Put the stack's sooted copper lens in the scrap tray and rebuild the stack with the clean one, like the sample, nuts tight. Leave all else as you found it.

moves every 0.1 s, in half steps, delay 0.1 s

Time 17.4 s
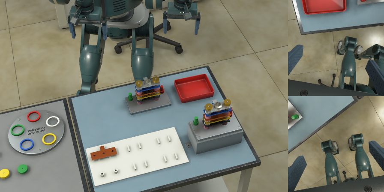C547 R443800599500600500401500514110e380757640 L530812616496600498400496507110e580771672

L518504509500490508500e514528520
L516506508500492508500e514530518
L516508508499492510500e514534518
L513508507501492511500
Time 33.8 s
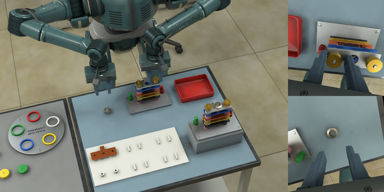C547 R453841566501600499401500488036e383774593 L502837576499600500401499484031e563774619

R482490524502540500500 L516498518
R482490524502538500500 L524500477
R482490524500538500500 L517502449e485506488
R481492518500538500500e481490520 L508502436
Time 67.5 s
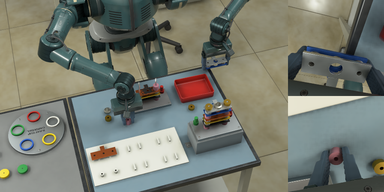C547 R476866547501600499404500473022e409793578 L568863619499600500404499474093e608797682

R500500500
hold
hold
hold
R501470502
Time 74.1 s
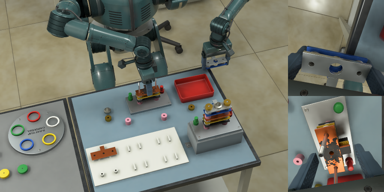C547 R495849576505600500473501596064e421771584 L568863619499600500404499474093e608798682

R502500499
hold
hold
hold
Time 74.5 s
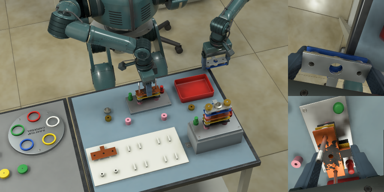C547 R495851576505600500473501596050e421771584 L568863619499600500404499474093e608797682

hold
hold
R500500500500500500490
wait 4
R500472500
R500444500
R500422500
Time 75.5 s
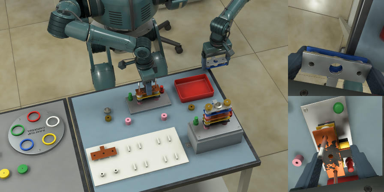C547 R495847576506600500473501596050e421771584 L568863619499600500404499474093e608798682

R498416500
R500412500
R505416503e501466521
R531448510e529476516
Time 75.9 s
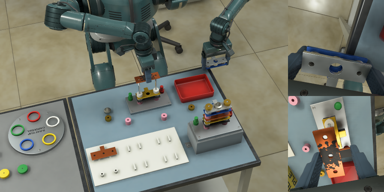C547 R495829576506600500473501596050e418765588 L568863619499600500404499474093e608797682

R560484515e558492508
R580520520e578510501
R585544522500502500500e582522500
R587554522e586530501
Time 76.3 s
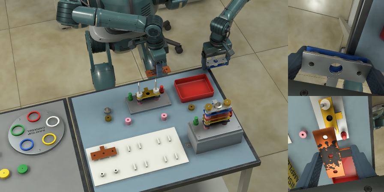C547 R508828579505600500473501596050e429763590 L568863619499600500404499474093e608797682

R588556520e587534507
R587556522e588538512
R587554522500502498500e586542518
R585554522
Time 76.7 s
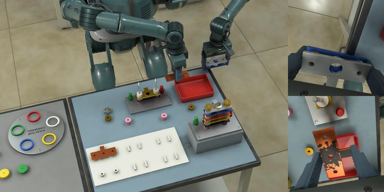C547 R527840584505600501474501597050e448770591 L568863619499600500404499474093e608797682

R582556519
R563550514
R539540510
R517522504
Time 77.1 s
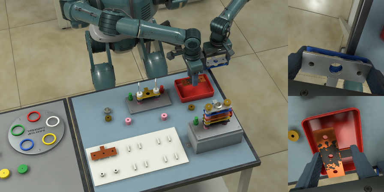C547 R542851587505600501475500597050e464780596 L568863619499600500404499474093e608797682

hold
hold
hold
hold
R500526500
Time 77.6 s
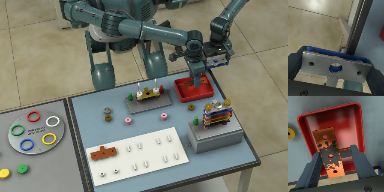C547 R543853588506600501475501597050e467783596 L568863619499600500404499474093e608797682

R500552500
R500564500
R499552498e502536490
R500530500e500528492
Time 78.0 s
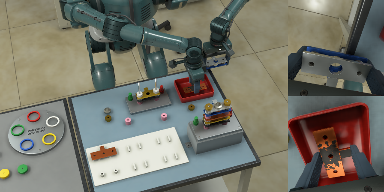C547 R543863588506600501475501597050e468787596 L568863619499600500404499474093e608797682

R500510500498500500510e499512496
R500500500498500500509
hold
hold
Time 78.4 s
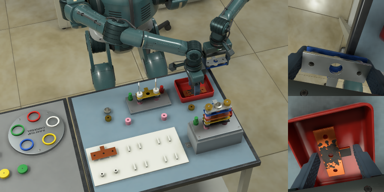C547 R543865588506600500475501597059e467791595 L568863619499600500404499474093e608797682

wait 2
R500468500
R499436498500500500540
R487414486500494500540
R474418471500484502540
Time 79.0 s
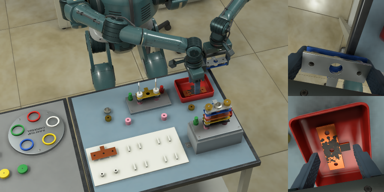C547 R543859587506600500475501597062e466787595 L568863619499600500404499474093e608797682

R455446443500472502537
R437486422501462504500
R427508412501456504500
R426510409499456504500
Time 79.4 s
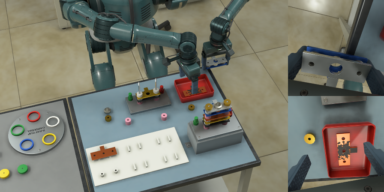C547 R534848577504600501457501590098e458783590 L568863619499600500404499474093e608797682

R427510412498456501500
R427510412498456501500
R424510415499456504500
R421510414497454503500
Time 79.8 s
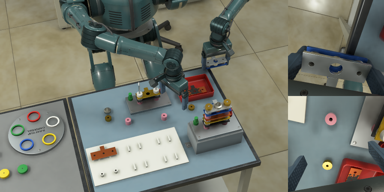C547 R519850558503600501431501572108e447786584 L568863619499600500404499474093e608797682

R419510420498454501500e453508482
R414510423498456501500
R413508427498456501500
R410508430498454501500
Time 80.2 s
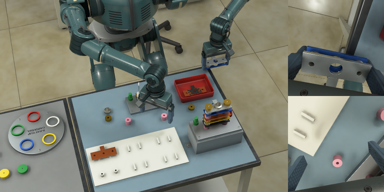C547 R501852540501600499411501546108e436789580 L568863619499600500404499474093e608797682

R407508433496454501500
R405510435496456501500
R405510437496456501500
R404508439498456501500
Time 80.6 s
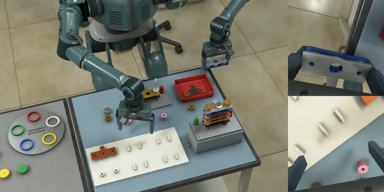C547 R481854526501600497401501515108e425792578 L568863619499600500404499474093e608797682

R404508441498456501500
R407510442496458499500
R425508452496466499500
R447506466498474500500
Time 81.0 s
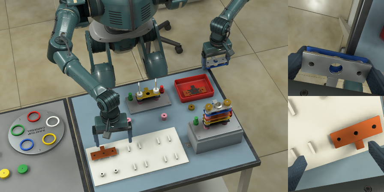C547 R461856514502600495401501484108e416795577 L568863619499600500404499474093e608797682

R475500483
R493500494500496502500
R500500500
hold
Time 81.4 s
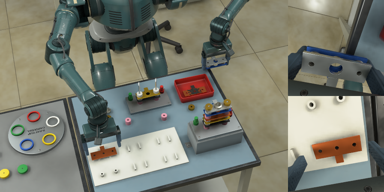C547 R454856509502600495404501472108e414797577 L568863619499600500404499474093e608797682

R500502500
R500516500
R498532500500502498500
R498538500
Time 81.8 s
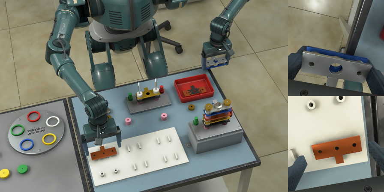C547 R454858509502600494404500472108e414797577 L568863619499600500404499474093e608797682

R499532498
R500518500
R500506500
hold
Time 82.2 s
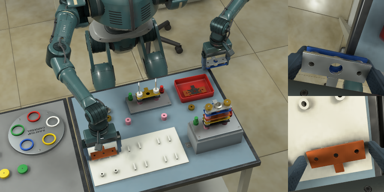C547 R454864509502600495404501473108e414801577 L568863619499600500404499474093e608797682

R500500500500500500480
hold
hold
hold
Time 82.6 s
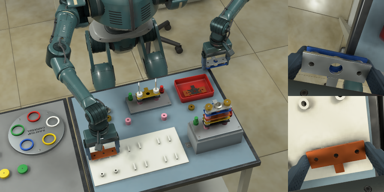C547 R454864509502600495404501473094e414801577 L568863619499600500404499474093e608797682

hold
R500498500500500500493
R500498500500500500504
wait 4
R500500500
R500494500
R500470500
R501442502
R512422519e488450507
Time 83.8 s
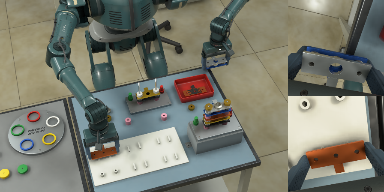C547 R454862509502600495404501473094e414800577 L568863619499600500404499474093e608797682

R525422541
R539438566
R550462581
R556472588
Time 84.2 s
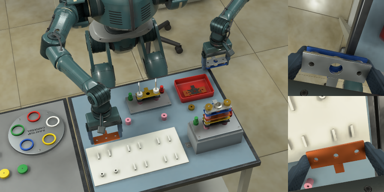C547 R459847517502600494404501473094e410790578 L568863619499600500404499474093e608797682

R556474588500500500500
R556474588
R558474591
R558474591e516468508
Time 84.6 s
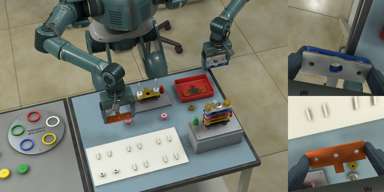C547 R471842535502600494404500473094e406783581 L568863619499600500404499474093e608797682

R556476588
R556474588
R557474586
R555474586
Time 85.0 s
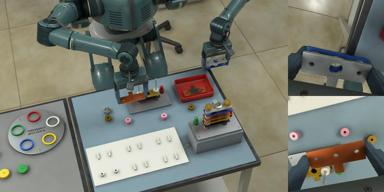C547 R483836554502600494404501473094e410777582 L568863619499600500404499474093e608798682

R553478584
R543490567
R531502547
R515506524e516490504
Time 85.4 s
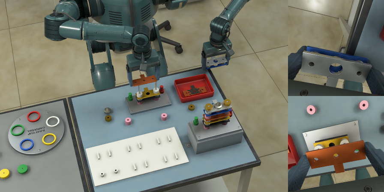C547 R494832571502600494404501473094e418773584 L568863619499600500404499474093e608798682

Re505492503
R500498500500500500500
hold
R500500498
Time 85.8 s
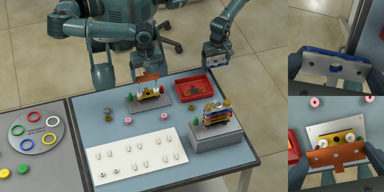C547 R496833574502600494404501473094e419772584 L568863619499600500404499474093e608797682

R500504500
R500510500
R500512500
R500512500
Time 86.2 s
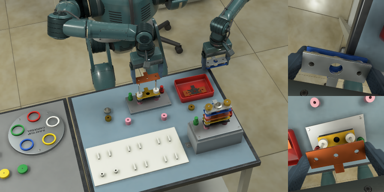C547 R496834574502600494404501473094e420772584 L568863619499600500404499474093e608797682

R500510500
R500510500
R500510500
R500510500
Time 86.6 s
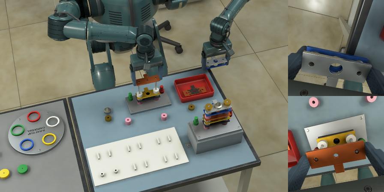C547 R496836574502600494404501473094e420773583 L568863619499600500404499474093e608797682

R500510500
R498512500
R498512500
R500510500
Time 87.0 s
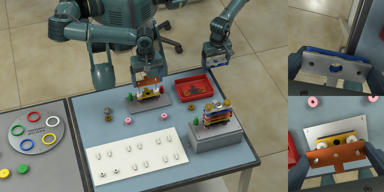C547 R496839574502600494404501473094e420774583 L568863619499600500404499474093e608797682

R500510500
R500500500
hold
hold
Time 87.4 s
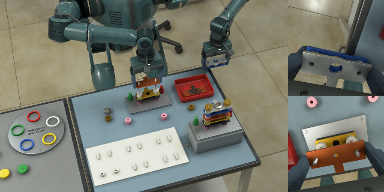C547 R496840574502600494404500473094e420775583 L568863619499600500404499474093e608797682

hold
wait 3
R500502502
hold
hold
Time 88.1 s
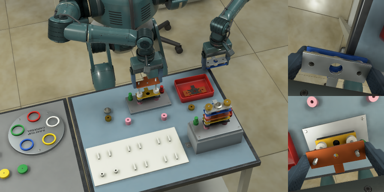C547 R496840574502600494404501473094e420775583 L568863619499600500404499474093e608797682

R498500500
R499500498
hold
hold
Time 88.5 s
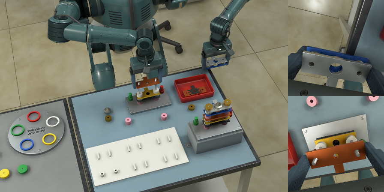C547 R496840574503600495404501473094e420775583 L568863619499600500404499474093e608797682

R500500498
hold
R502500499
R502500500
hold
R500504500
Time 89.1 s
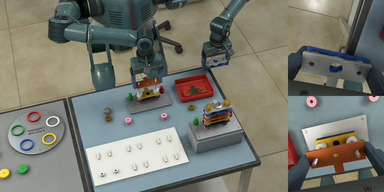C547 R496840574502600495404501473094e420775582 L568863619499600500404499474093e608797682

R500508502
R500510502
R500510500
R498510500
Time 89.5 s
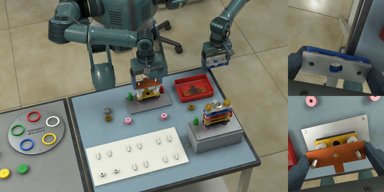C547 R496842574502600494404501473094e420776582 L568863619499600500404499474093e608798682

R500510500
R500508500
R500510500
R500510500
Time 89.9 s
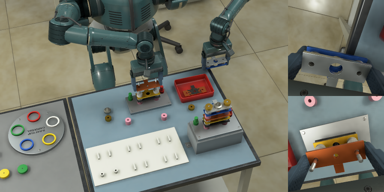C547 R496844574502600494404501473094e420777582 L568863619499600500404499474093e608797682

R500510500
R500510500
R500510502
R500510500
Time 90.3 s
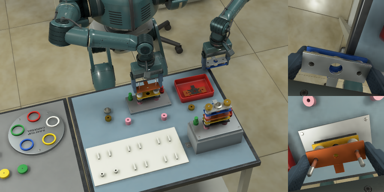C547 R496847574502600495404501473094e420778581 L568863619499600500404499474093e608797682

R500510500
R500510500
R500510500
R500510500
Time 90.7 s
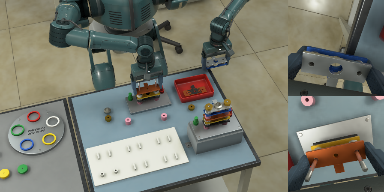C547 R496849574502600494404501473094e420779581 L568863619499600500404499474093e608797682

R500510500
R500510500
R500508500
hold
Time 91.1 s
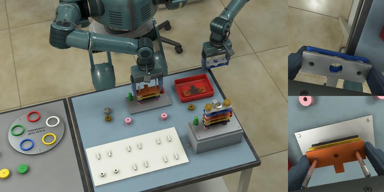C547 R496851574502600495404501473094e421780581 L568863619499600500404499474093e608797682

hold
R500502500500500500515
hold
hold
